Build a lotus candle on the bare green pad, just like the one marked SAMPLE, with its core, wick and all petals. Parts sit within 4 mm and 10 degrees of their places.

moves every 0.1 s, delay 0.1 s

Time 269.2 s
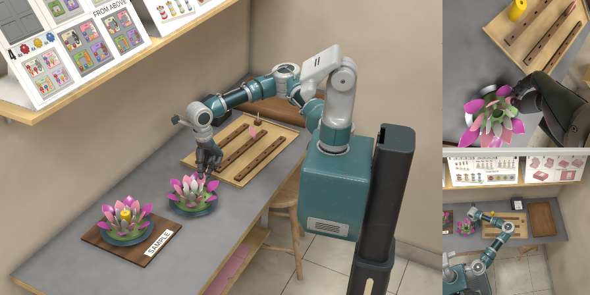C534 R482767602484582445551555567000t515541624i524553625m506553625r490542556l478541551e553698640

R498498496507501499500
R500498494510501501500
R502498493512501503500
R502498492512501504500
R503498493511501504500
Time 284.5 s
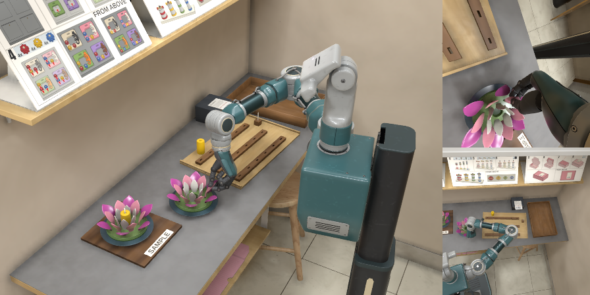C534 R492766587444582486582553481000t514541624i524552625m505554624r490542556l478542551e561701642

R500502500
hold
R499500500500500498500
R499499500500500496500
R497498499503501494500
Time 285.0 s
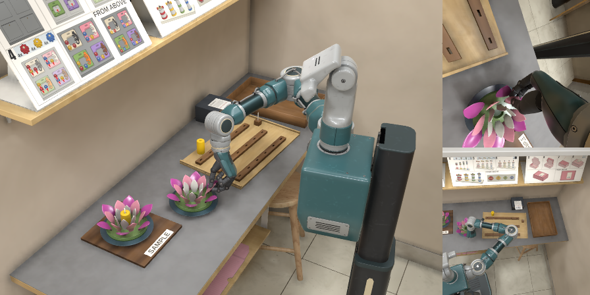C534 R491767588446583486583552480000t514541624i524552625m505554624r490542556l478542551e561702642

R497498497506501492500
R496498495508501491500
R496498494509501491500
R496499494510501493500
R497500494509500494500
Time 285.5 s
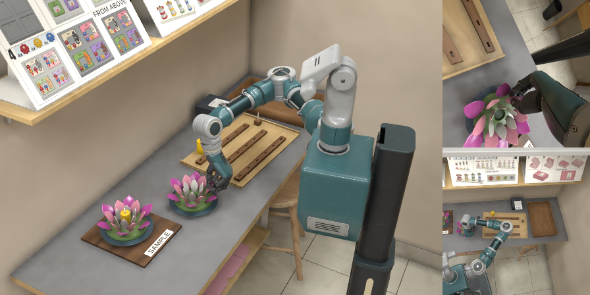C534 R490767587458591497590541484000t514541624i524552625m505554624r490542556l478542551e550700639

R499500495
R500500497502500499500
hold
hold
R500500498
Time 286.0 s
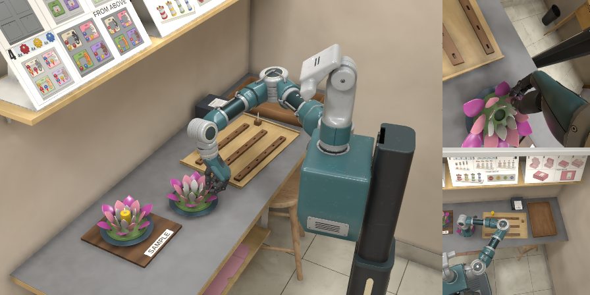C534 R489767586462592503591538487000t514541624i524552625m505554624r490542556l478542551e543700636

hold
hold
R500501499
R500502499
R500503499
